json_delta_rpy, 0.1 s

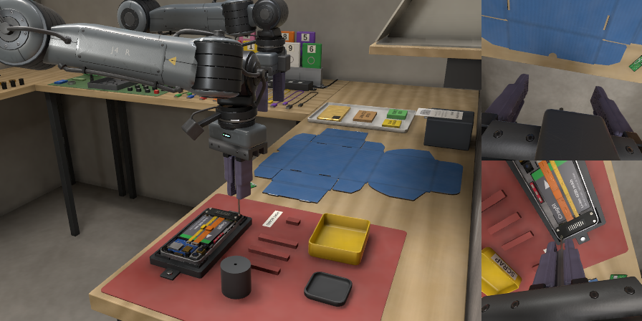R 424 -100 75, 0 0 -100, -96 29 0, 12. L 330 260 140, 0 0 -100, 0 -100 0, 94. Base. Camera 765 -754 426, -42 83 -37, 89 45 -2

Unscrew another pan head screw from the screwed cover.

{"right": {"position": {"x": 0.4, "y": -0.3, "z": 0.5}, "rotation": {"roll": 0.2, "pitch": 0.0, "yaw": -11.8}, "grip": 0.00}}
